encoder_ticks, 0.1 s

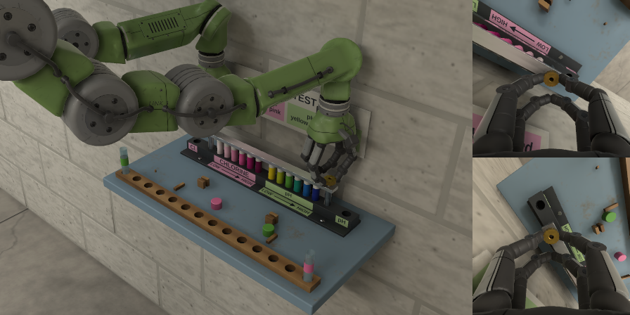R joints 15 38 25 33 140 118 -28, 640 -345 94, 0 0 -100, -89 45 1, 18, tips 18 -16 146, 18 17 146, -18 5 142, -18 -5 142. L joints -20 54 0 41 141 116 101, 647 -12 95, 0 0 -100, -48 88 0, 18, tips 19 17 145, 18 -17 146, -18 -6 142, -18 5 141. Torso joints 794. Base. Camera -230 -861 770, 63 56 -54, 66 -75 1
2216,2475,2337,2425,3642,3395,1727,18,18,-16,146,18,17,146,-18,5,142,-18,-5,142,1815,2661,2044,2516,3654,3366,3193,18,19,17,145,18,-17,146,-18,-6,142,-18,5,141,794,0,0,2048

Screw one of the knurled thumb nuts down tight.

2221,2518,2270,2448,3643,3391,2070,3,19,6,135,18,-14,130,-18,-13,132,-18,13,132,1807,2682,2048,2470,3670,3335,2887,3,18,-5,136,18,15,130,-18,12,131,-18,-13,132,794,0,0,2048
